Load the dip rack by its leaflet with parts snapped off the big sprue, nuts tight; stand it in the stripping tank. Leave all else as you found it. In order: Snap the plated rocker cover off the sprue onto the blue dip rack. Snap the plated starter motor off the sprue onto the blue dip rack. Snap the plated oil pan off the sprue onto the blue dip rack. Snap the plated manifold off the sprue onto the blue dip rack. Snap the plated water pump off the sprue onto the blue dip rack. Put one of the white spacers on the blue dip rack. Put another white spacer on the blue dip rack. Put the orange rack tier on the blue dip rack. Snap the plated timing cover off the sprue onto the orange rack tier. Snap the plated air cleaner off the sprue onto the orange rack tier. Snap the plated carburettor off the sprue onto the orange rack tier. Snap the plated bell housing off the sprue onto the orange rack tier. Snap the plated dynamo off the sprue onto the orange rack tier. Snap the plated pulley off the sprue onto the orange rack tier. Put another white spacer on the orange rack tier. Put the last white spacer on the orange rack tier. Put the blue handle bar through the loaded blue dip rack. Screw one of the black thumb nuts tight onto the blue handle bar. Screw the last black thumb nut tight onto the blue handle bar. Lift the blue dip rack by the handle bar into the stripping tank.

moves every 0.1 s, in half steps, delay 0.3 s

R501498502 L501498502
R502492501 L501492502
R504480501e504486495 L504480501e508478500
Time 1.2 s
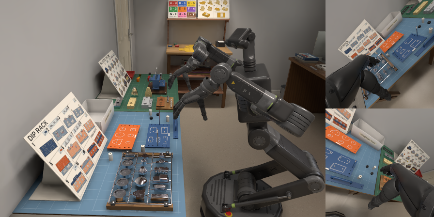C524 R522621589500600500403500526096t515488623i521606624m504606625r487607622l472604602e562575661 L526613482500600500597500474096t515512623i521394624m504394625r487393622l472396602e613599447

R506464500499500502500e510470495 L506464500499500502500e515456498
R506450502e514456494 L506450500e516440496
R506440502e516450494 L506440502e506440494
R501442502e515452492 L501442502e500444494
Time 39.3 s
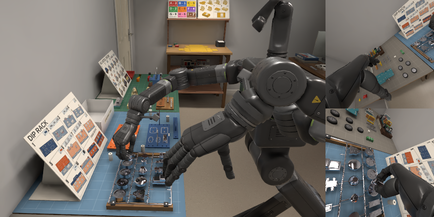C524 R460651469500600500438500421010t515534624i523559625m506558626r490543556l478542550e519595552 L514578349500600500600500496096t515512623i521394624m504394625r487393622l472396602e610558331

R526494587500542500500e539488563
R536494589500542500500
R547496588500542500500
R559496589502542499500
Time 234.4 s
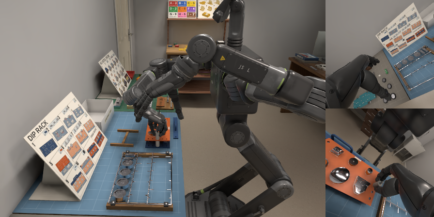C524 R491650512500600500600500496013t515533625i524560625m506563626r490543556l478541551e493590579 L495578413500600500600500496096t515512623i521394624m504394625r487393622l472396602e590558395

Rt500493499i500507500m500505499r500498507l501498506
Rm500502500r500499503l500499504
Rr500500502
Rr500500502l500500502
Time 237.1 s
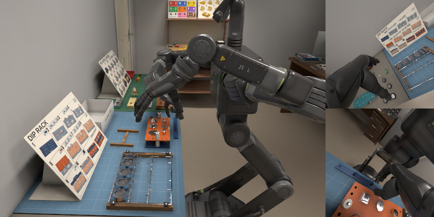C524 R512646554500600500600500496026t515526625i523567625m506567626r490540566l479539560e504586625 L495578413500600500600500496096t515512623i521394624m504394625r487393622l472396602e590558395

hold
R499500503
hold
hold
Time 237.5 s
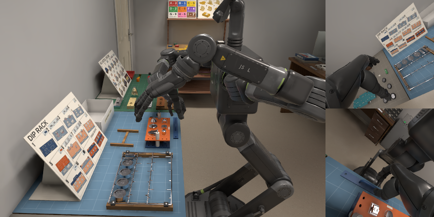C524 R516649561500600500600500496026t515526625i523567625m506567626r490540566l479539560e508588631 L495578413499600500600501496096t515512623i521394624m504394625r487393622l472396602e590558395

hold
hold
R498514501
R498528501
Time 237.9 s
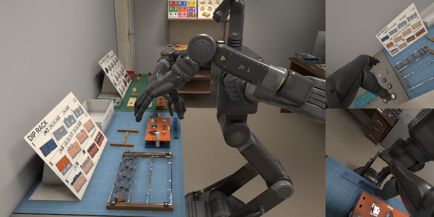C524 R516649562500600500600500496026t515526625i523567625m506567626r490540566l479539560e508588631 L495578413499600500600501496096t515512623i521394624m504394625r487393622l472396602e590558395

R499538503
R499536503
R501532502
R500526500t500504500i500497500m500497500
R500516500t500507500i500495500m500494500
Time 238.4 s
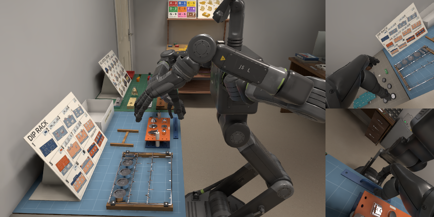C524 R516653561500600500600500496026t515526625i523567625m506567626r490540566l479539560e508590631 L495578413500600500600500496096t515512623i521394624m504394625r487393622l472396602e590558395

Ri500495500
R499502503t500506500i500495500m500494500
Rt500506500i500495500m500494500
Rt500505500i500495500m500494500
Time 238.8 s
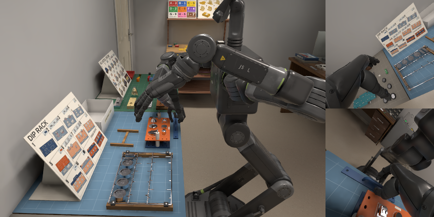C524 R516658561500600500600500496021t515529625i523565626m506565626r490540566l479539560e508593630 L495578413500600500600500496096t515512623i521394624m504394625r487393622l472396602e590558395

Rt500506500i500494500m500494500
Rt500501499i500494500m500499499
Rt501505498i500498499m500497498
Rt501510496i499497498m500495497r500500498l500500498
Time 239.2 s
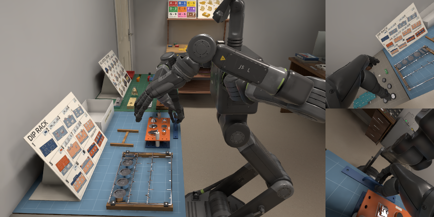C524 R516659561500600500600500496008t515535625i523559626m506558626r490540566l479539560e508593630 L495578413499600500600501496096t515512623i521394624m504394625r487393622l472396602e590558395

Rt502516495i499497497m499494497r500500497
Ri499495498l501500497
R501496502t501513496r500500497
R501494502t501511496r500500497l501501497
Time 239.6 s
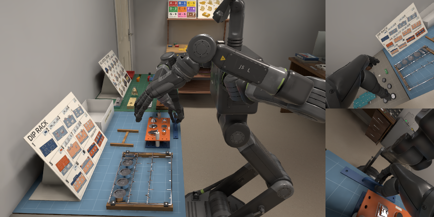C524 R516659561500600500600500496007t515535625i524557626m507557626r490540566l479539559e508593630 L495578413500600500600501496096t515512623i521394624m504394625r487393622l472396602e590558395

R499486503t501511497r500500497e497488499
R498478501m500494498r500500497l500500498e496482502
R498460501r500500497l500500498e497476504
R501436502i499495498l500500498e498470505
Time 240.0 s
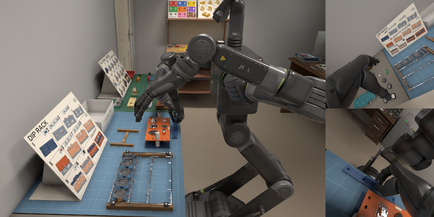C524 R516658561500600500600500496005t515537624i524558626m506557625r490540562l479540556e508593630 L495578413500600500600500496096t515512623i521394624m504394625r487393622l472396602e590558395

R497420499e495460504
R490418494t500511496r500501498l500501498e490458498
R478434482
R462456467
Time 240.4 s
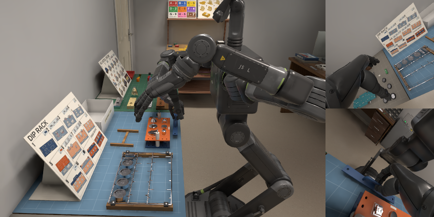C524 R516653561500600500600500496006t515537625i524558625m506557626r491540559l479540554e508589631 L495578413500600500600500496096t515512623i521394624m504394625r487393622l472396602e590558395

R456476459r499501499l500501499
R460488464
R462488467
R457484463r500502499
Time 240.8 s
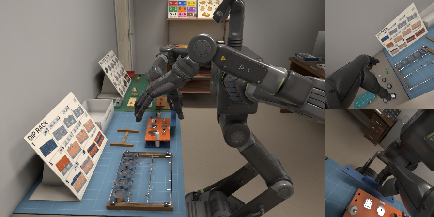C524 R512638558500600500600500496006t515537625i524557625m506557626r491541557l479541552e505582628 L495578413499600500600501496096t515512623i521394624m504394625r487393622l472396602e590558395

R449478454
R440474445e469482433
R443476447
R454482460
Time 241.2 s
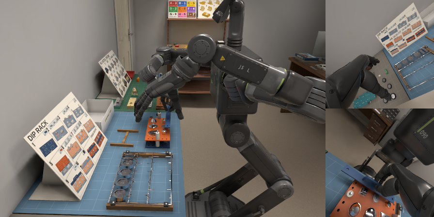C524 R504636550501600500600499496006t515537625i524557625m506557626r490542556l478542551e500582620 L495578413500600500600501496096t515512623i521394624m504394625r487393622l472396602e590558395

R473490477
R487494491
hold
hold
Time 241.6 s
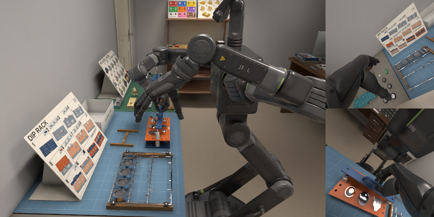C524 R495632541501600500600499496006t515537625i524557625m506557626r490543556l478542551e495579608 L495578413500600500600500496096t515512623i521394624m504394625r487393622l472396602e590558395

hold
hold
hold
R499498503
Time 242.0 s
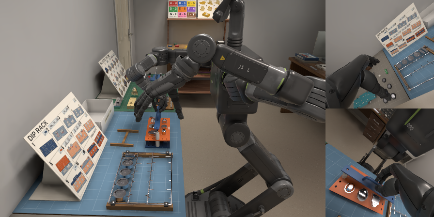C524 R492631539500600500600500496006t515537625i524557625m506557626r490543556l478542551e495579606 L495578413500600500600500496096t515512623i521394624m504394625r487393622l472396602e590558395

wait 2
R500502504498496501500
R500504504498494501500
R502504504
R502502504
hold
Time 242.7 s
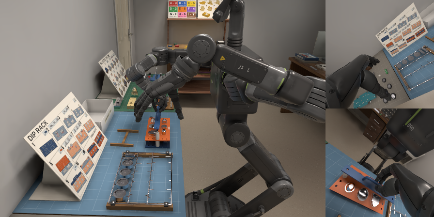C524 R492631539500600500600500498006t515537625i524557625m506557626r490543556l478542551e495579606 L495578413500600500600500496096t515512623i521394624m504394625r487393622l472396602e590558395

hold
hold
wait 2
R499498503496500500500
R499498503493500499500
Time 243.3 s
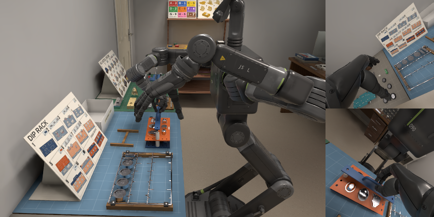C524 R492632539500600499600500499006t515537625i524557625m506557626r490543556l478542551e495579607 L495578413500600500600500496096t515512623i521394624m504394625r487393622l472396602e590558395

R501500502493500499500
R503500501
hold
hold
hold
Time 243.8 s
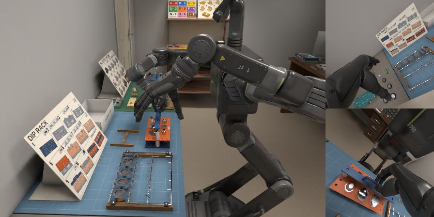C524 R492632539500600496600500499006t515537625i524557625m506557626r490543556l478542551e495580608 L495578413500600500600500496096t515512623i521394624m504394625r487393622l472396602e590558395

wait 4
R501500502
R501502502
R501504502
R499506503
R499506503
